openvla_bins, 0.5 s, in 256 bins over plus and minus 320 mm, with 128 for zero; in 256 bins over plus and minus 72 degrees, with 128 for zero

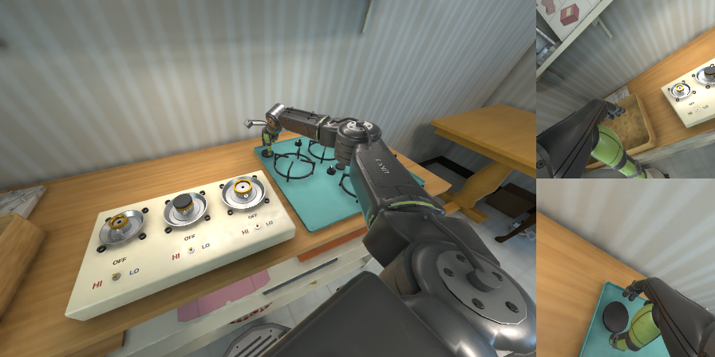R -2 -140 822, 1 73 68, -20 -67 72, 69, tips 15 6 125, 24 89 125, 6 90 125, -10 40 65, -21 39 59. L -478 83 16, 0 73 68, 52 58 -62, 96, tips 15 12 123, 21 -106 124, 4 -106 125, -13 -107 122, -28 -104 102. Base. Head -32 43. Camera 1361, 0 -73 -68

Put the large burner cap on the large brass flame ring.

128 134 133 128 128 128 187 128 127 128 128 129 128 128 128 128 128 128 128 128 128 128 128 128 128 128 128 128 255 128 128 128 128 128 128 128 128 128 128 128 128 128 128 128 128 128 128 128 128
